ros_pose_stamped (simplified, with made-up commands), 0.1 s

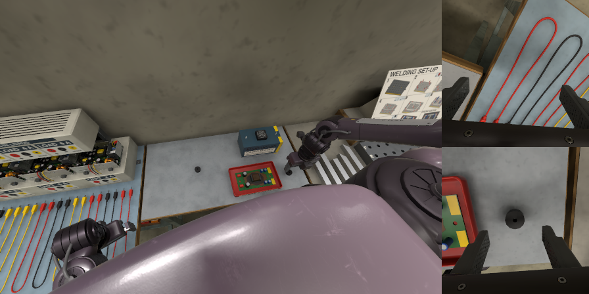R 271 -460 70, 0 0 -100, -23 -97 0, 64. L 278 289 132, 10 15 -98, -18 97 13, 110. Base. Camera 116 -29 749, 49 -21 -85, -39 -92 0
right_pose: {position: {x: 0.2707, y: -0.4605, z: 0.0699}, orientation: {x: -0.993, y: 0.114, z: 0.000, w: 0.001}}
right_gripper: {position: 0.0636}
left_pose: {position: {x: 0.2781, y: 0.2890, z: 0.1322}, orientation: {x: -0.087, y: 0.992, z: 0.073, w: 0.059}}
left_gripper: {position: 0.1100}
base: {forward: 0.0000, left: 0.0000, turn_left: 0.000}

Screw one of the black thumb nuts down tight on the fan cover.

right_pose: {position: {x: 0.2711, y: -0.4604, z: 0.0648}, orientation: {x: -0.993, y: 0.114, z: -0.001, w: 0.001}}
left_pose: {position: {x: 0.2779, y: 0.2890, z: 0.1323}, orientation: {x: -0.087, y: 0.992, z: 0.073, w: 0.058}}
